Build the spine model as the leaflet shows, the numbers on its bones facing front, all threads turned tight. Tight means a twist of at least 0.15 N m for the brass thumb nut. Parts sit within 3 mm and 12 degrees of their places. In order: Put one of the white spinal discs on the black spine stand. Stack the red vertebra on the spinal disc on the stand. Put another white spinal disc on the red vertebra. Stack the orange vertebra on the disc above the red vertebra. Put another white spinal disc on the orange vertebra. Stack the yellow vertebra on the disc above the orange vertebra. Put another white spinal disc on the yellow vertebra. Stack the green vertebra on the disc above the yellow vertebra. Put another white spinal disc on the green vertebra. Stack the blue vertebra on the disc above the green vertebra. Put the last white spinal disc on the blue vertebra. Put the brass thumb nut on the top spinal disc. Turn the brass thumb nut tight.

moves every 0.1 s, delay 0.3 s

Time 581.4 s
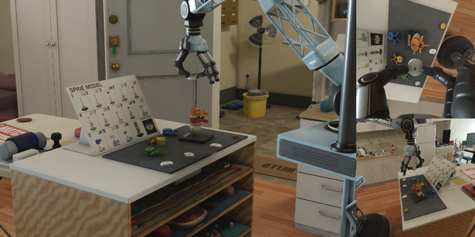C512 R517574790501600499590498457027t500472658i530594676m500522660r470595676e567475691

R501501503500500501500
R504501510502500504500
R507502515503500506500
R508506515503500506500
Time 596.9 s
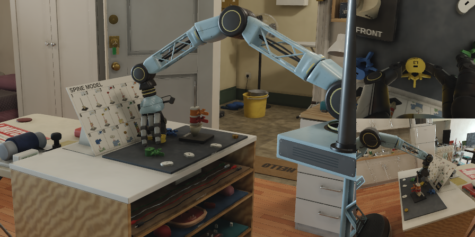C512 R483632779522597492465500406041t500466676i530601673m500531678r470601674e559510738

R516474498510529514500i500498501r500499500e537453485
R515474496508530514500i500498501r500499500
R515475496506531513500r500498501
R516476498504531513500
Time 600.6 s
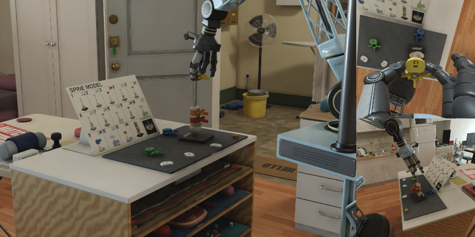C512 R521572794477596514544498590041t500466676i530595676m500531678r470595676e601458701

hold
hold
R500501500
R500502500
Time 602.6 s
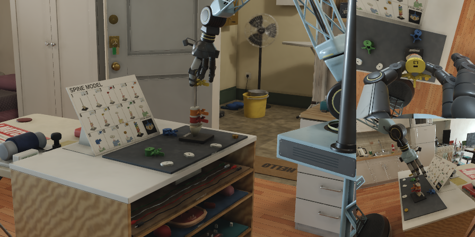C512 R521578796476596515544497590041t500466676i530595676m500531678r470595676e599460703

R500503500
hold
hold
hold
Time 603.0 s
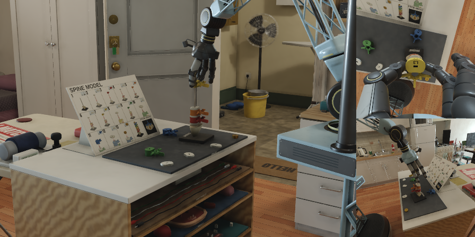C512 R521579796476596515544497590041t500466676i530595676m500531678r470595676e598460703

R500503500500500499500t500517495m500475492
R500508500499500498500t500515496m500478493
R500515500t500513496m500480494
R500521500499500499500t500512497m500481495
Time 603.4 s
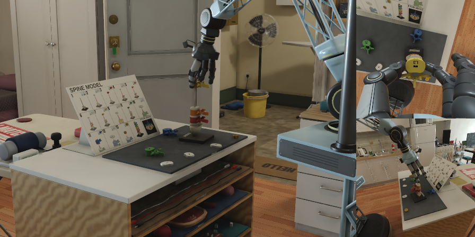C512 R521580796476596515544497590041t500466676i530595676m500531678r470595676e598460703

R500523500m500482495
R499524500t500511497m500483495
R500524500
R500523500m500484496e489507505
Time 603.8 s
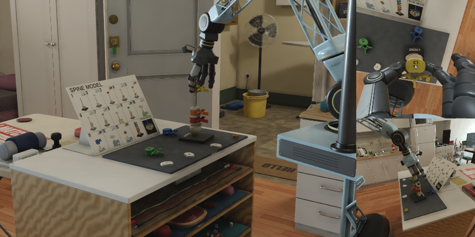C512 R521587796479597513544498590042t500466676i530595676m500531678r470595676e594463706

R500519500
R500514500t500510498
R501509500
R500507500
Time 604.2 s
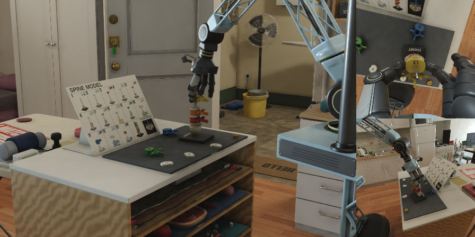C512 R520599796479597513544498590042t500466676i530595676m500531678r470595676e590466709

hold
hold
R500500500
hold
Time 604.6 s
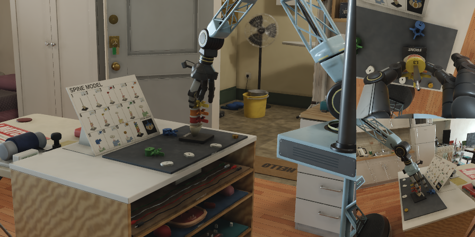C512 R520602796479597513544498590042t500466676i530595676m500531678r470595676e589467710

Rm500485496
Rt500501502i500505498m500495500r500505498
Rt500479507i500514492m500519506r500515492
Rt500455504i500523486m500544504r500519489
Rt500447499i500523485m500554499r500516490
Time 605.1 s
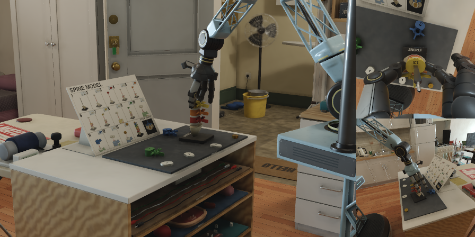C512 R520602796479597513544498590043t500465676i530596676m500531678r470596676e589467710

Ri500518487m500538495r500516489
Rt500476494m500522494r500513490
Rt500492497
Rt500494498
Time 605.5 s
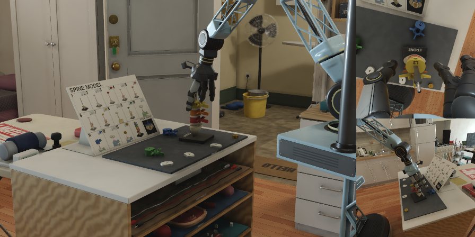C512 R520602796479597513544498590139t500418680i530621660m500581681r470616664e589467710

R501500499
R505503493500504500500m500501500
R510506484500508501500t500502499m500498500
R516510471500514502500t500506499m500494500
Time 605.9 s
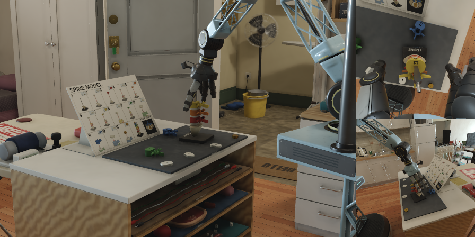C512 R520602796479597513544498590152t500408677i530625657m500589678r470625657e589467710

R521514460499519503500t500507499m500493500
R517517452499521504500t500507499m500492500
R509519448498521504500t500508500m500492500
R497520445496518504500t500510500m500490500
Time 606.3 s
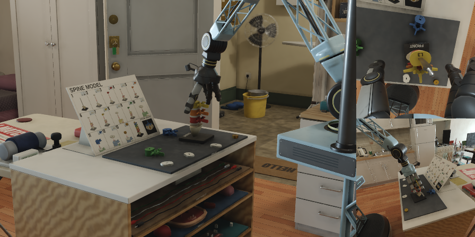C512 R526605787479596516558499581151t500412677i530625657m500586678r470625657e592463702

R487519445495514503500t500509500m500489500
R481520445494512502500t500507500m500489500
R479521446493511502500t500506500m500489500
R479520451493510500500t500506500m500489500
